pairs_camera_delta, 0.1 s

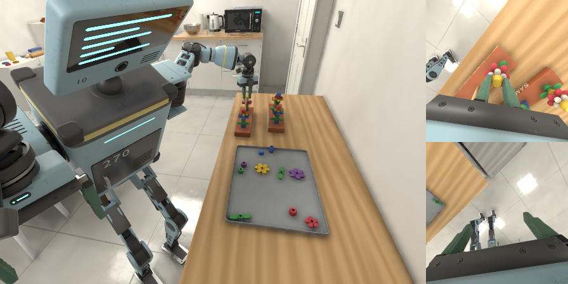R -226 140 310, 5 81 58, -64 47 -61, 110. L 201 -268 1258, 5 82 58, 95 -22 22, 25. Base. Camera 1429, -5 -81 -58

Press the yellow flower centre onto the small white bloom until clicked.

R: position x=+1 y=-1 z=+0 | L: position x=+0 y=-3 z=-1 rotation rx=+0.1 ry=-0.3 rz=+0.4 grip=-1 | base forward=+0 left=+0 turn_left=+0.0
